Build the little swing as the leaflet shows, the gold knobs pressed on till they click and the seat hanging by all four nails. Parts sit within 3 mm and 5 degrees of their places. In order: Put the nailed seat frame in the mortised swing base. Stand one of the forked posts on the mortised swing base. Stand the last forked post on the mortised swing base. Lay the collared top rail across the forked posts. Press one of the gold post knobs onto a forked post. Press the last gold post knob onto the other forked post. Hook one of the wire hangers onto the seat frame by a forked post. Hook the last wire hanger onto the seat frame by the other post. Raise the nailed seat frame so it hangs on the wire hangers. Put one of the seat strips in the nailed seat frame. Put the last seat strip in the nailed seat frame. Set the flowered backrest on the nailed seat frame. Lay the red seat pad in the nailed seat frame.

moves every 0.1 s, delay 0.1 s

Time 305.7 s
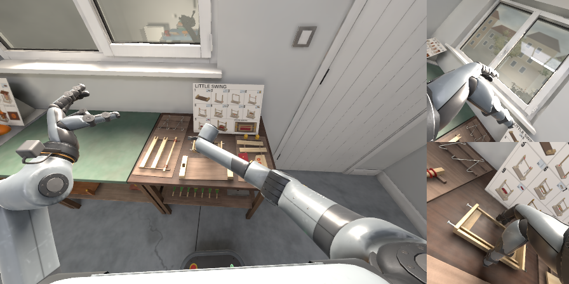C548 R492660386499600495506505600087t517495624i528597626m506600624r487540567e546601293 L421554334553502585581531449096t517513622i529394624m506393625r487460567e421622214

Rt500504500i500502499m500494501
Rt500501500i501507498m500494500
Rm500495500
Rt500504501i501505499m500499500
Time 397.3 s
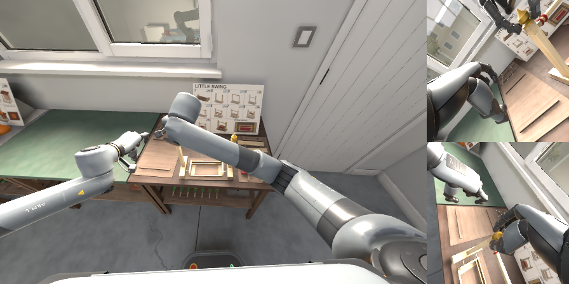C548 R460604350498600505438495579031t518522623i525568625m506570625r487542560e552596298 L421618349490592538476535410028t517486610i526426609m506456575r487460566e369562237

Rt499500500i500504500r500499505 Lt500501501i500502500
Rr500499504 Lt500499500i499506499m500500499r500500499
Rr500499504 Lt500497499i500502500m500501500r500500501
Li500501499m500500499r500500499
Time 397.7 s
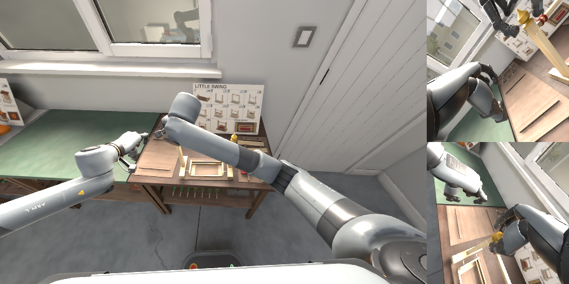C548 R460604350498600505438495579034t517521623i526572625m506572625r487541566e552596298 L421618349490592538476535410022t517482609i526430609m506456574r487460566e369562237

Li500498500m500500501r500500501
hold
hold
L499500505500497498500
L498501514501492496500
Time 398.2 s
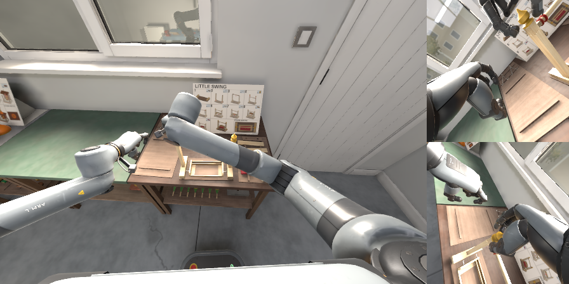C548 R460604350498600505438495579034t517522623i526572625m506572625r487540567e552596298 L421618349490592538476535410020t517479608i526428609m506456575r487460567e369564237

R500498500499500500500 L496503525501487494500
R500493500499500499500 L495504536501482491500
R503482499 L494505543501478489500
R507468498500502499500 L494505545502475488500
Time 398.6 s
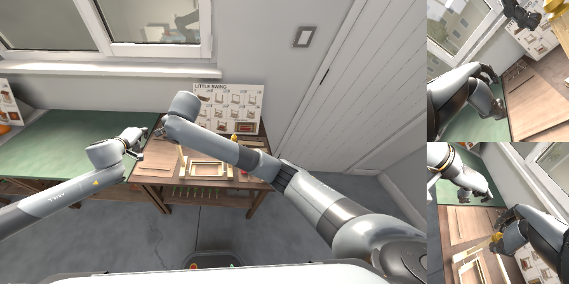C548 R460602349499600504438496579034t517522623i526572625m506572625r487540567e551594299 L419620362493592538501538407020t517479608i526428609m506456575r487460567e374580247

R519466494502506499500 L494505543502474487500e528536538
R538476489504510499500 L495505539502473487500e530529538
R552488489505513499500 L495506534502473487500
R558495493505513498500 L496506530502473487500
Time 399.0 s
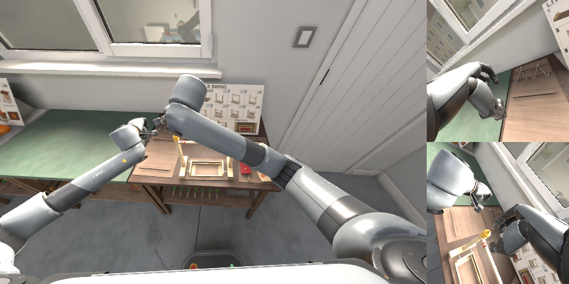C548 R472590346501600509447493585034t517522623i526572625m506572625r487540567e558595298 L418622380497593537543534417020t517479608i526428609m506456575r487460567e388594263

R559499497504513498500 L495507527502472487500
R558502500504512498500 L495508524502472488500
R557504503504511497500 L495509521502472488500
R557506505504510498500 L495509518502472487500e530502527
